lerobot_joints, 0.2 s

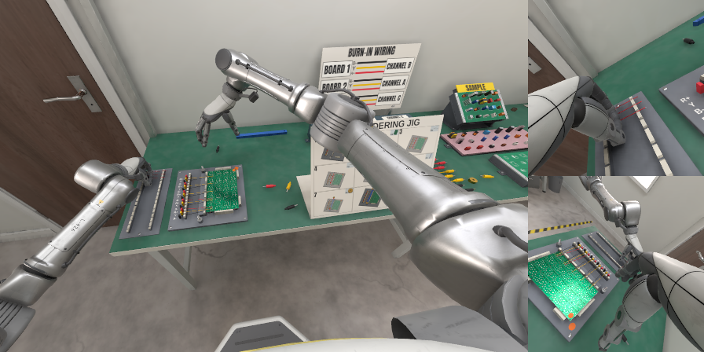R joints 79 17 -53 52 101 -80 -60, 724 56 149, -1 0 -100, -26 97 0, 104, tips 9 -10 133, 25 112 135, 7 113 135, -11 113 131. L joints 22 44 -27 99 26 -54 43, 702 344 1, 17 -13 -98, -98 -4 -17, 0, tips 19 -45 121, 20 -57 122, 7 -47 78, -10 -44 69. Torso joints 711. Base. Camera 134 -9 598, 65 -10 -75, -15 -99 0
{"right_j1.pos": 79.3, "right_j2.pos": 17.2, "right_j3.pos": -52.6, "right_j4.pos": 52.4, "right_j5.pos": 101.5, "right_j6.pos": -79.9, "right_j7.pos": -59.5, "right_grip.pos": 100, "right_thumb_x.pos": 8.8, "right_thumb_y.pos": -10.1, "right_thumb_z.pos": 133.0, "right_index_x.pos": 24.9, "right_index_y.pos": 112.3, "right_index_z.pos": 134.9, "right_middle_x.pos": 6.5, "right_middle_y.pos": 112.7, "right_middle_z.pos": 135.3, "right_ring_x.pos": -11.4, "right_ring_y.pos": 113.2, "right_ring_z.pos": 131.3, "left_j1.pos": 21.8, "left_j2.pos": 44.0, "left_j3.pos": -27.0, "left_j4.pos": 98.9, "left_j5.pos": 25.8, "left_j6.pos": -54.4, "left_j7.pos": 42.6, "left_grip.pos": 0, "left_thumb_x.pos": 18.7, "left_thumb_y.pos": -44.6, "left_thumb_z.pos": 121.4, "left_index_x.pos": 19.6, "left_index_y.pos": -57.2, "left_index_z.pos": 122.1, "left_middle_x.pos": 7.2, "left_middle_y.pos": -46.7, "left_middle_z.pos": 77.9, "left_ring_x.pos": -10.5, "left_ring_y.pos": -43.7, "left_ring_z.pos": 69.1, "t1.pos": 711.3, "forward.pos": 0.0, "left.pos": 0.0, "turn_left.pos": 0.0}

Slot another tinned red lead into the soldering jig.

{"right_j1.pos": 79.2, "right_j2.pos": 17.3, "right_j3.pos": -52.6, "right_j4.pos": 52.5, "right_j5.pos": 101.5, "right_j6.pos": -79.8, "right_j7.pos": -59.5, "right_grip.pos": 100, "right_thumb_x.pos": 8.8, "right_thumb_y.pos": -9.9, "right_thumb_z.pos": 133.1, "right_index_x.pos": 24.9, "right_index_y.pos": 112.2, "right_index_z.pos": 134.9, "right_middle_x.pos": 6.5, "right_middle_y.pos": 112.7, "right_middle_z.pos": 135.4, "right_ring_x.pos": -11.4, "right_ring_y.pos": 113.0, "right_ring_z.pos": 131.4, "left_j1.pos": 22.2, "left_j2.pos": 44.7, "left_j3.pos": -26.6, "left_j4.pos": 101.1, "left_j5.pos": 26.3, "left_j6.pos": -56.6, "left_j7.pos": 43.2, "left_grip.pos": 0, "left_thumb_x.pos": 19.3, "left_thumb_y.pos": -48.2, "left_thumb_z.pos": 120.0, "left_index_x.pos": 19.4, "left_index_y.pos": -55.7, "left_index_z.pos": 121.3, "left_middle_x.pos": 7.1, "left_middle_y.pos": -46.6, "left_middle_z.pos": 77.2, "left_ring_x.pos": -10.5, "left_ring_y.pos": -43.7, "left_ring_z.pos": 68.3, "t1.pos": 711.4, "forward.pos": 0.0, "left.pos": 0.0, "turn_left.pos": 0.0}
